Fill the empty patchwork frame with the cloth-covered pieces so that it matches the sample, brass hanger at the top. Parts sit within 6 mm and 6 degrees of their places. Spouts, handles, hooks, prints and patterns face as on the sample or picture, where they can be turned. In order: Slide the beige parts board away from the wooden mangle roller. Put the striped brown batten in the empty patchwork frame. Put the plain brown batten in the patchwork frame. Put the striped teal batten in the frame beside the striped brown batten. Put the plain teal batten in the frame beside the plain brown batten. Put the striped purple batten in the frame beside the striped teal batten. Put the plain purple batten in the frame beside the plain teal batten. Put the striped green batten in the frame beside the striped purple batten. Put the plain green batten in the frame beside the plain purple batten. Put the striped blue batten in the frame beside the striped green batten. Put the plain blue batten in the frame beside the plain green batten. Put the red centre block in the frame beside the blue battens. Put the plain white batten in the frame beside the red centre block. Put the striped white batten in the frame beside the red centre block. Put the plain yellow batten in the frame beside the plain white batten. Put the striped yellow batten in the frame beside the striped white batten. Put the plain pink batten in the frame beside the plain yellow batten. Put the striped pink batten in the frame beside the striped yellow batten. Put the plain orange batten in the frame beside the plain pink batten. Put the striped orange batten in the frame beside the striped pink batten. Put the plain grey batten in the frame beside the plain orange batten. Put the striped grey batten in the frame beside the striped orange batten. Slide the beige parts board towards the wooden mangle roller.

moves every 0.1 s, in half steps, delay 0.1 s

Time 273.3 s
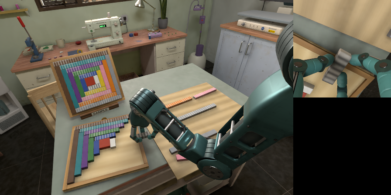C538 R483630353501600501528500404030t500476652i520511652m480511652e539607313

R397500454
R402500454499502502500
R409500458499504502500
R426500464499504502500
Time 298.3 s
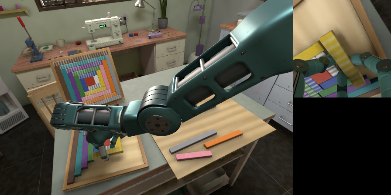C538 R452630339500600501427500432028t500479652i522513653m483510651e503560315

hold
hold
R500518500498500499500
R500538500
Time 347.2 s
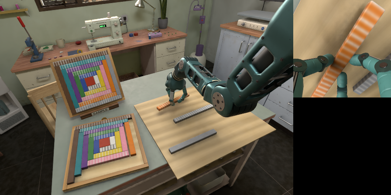C538 R525632410500600500561500421030t500475653i520511652m480511651e554571333

R443490435500440500500
R442492432500438500500
R442494432499436502500
R444496433497438501500
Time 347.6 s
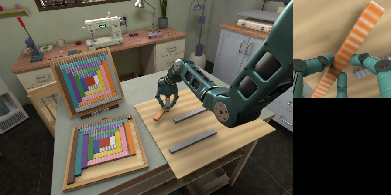C538 R514631397500600501589500454030t500475653i520511652m480511651e553573327

R443496435497438501500
R445496436500438500500
R445498436499438502500t500505498i496497498m503497499
R445498436499438502500
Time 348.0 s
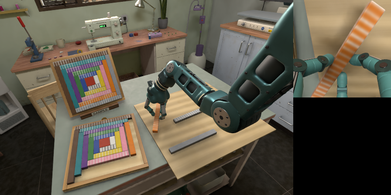C538 R504630385500600501600500491030t500475653i520511652m480511651e551573325

R446498438497438501500
R447498437498438499500
R447500437500438500500
R447500437499438502500
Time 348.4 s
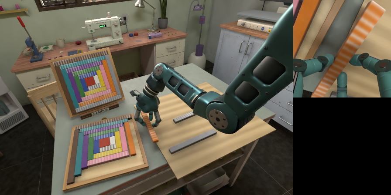C538 R491630370500600501592499540030t500475652i519511652m480511652e547573324

R446498438499438502500i497497498m503497498
R446498438498438499500i497497498m503497498
R447500437498438499500i497497498m502497498
R447500437497438501500i497497499m502497499
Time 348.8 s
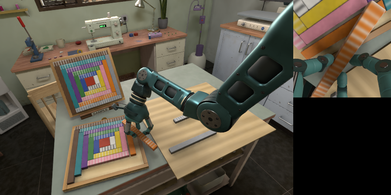C538 R480630358500600500565499576030t500475652i520511651m480511651e539571325

R447500437499438502500i497496499m502497499
R447500437500438500500i497496499m502497499
R445498436500438500500i497496498m502497499
R445498436498438499500i497496498m502497499
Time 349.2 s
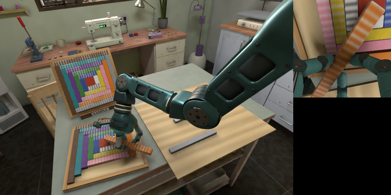C538 R469630344500600501526499596030t500475652i520511652m480511651e529567325

R445498436498440499500i497496498m502497499
R447500439499444502500i497496499m502497499
R453500445499450502500i497496499m502497499
R467500458500460500500i497496499m502497499
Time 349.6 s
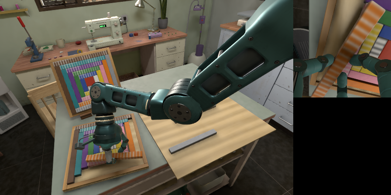C538 R459630332500600500486500599030t500475652i520511652m480511651e516560323

R478498471500472500500i497496498m502497499
R487498486i497496498m502497499
Ri497496498m502497499
Ri497496498m502497499
